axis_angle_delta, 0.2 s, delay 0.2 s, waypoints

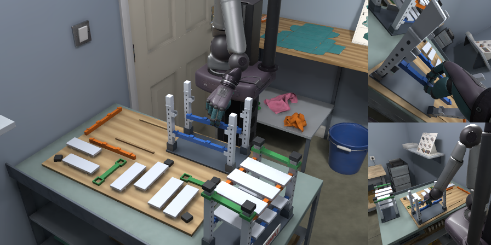R 365 151 132, 13 -18 -98, 99 13 10, 7, tips 15 36 124, 24 58 125, 7 58 125, -10 43 56, -22 42 51. Base. Camera 1461 785 969, -68 -49 -55, -57 82 -2

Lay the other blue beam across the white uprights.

position: -1.2 0.3 -0.1; rotation: 0.29 -0.33 -0.90 0.8; gripper: 0.0; thumb: 0.1 1.2 -0.4; index: -0.1 -0.6 -0.2; middle: -0.1 -0.7 -0.3; ring: 0.0 -0.1 0.0; little: 0.0 0.0 0.0
base: 0.0 0.0 0.0
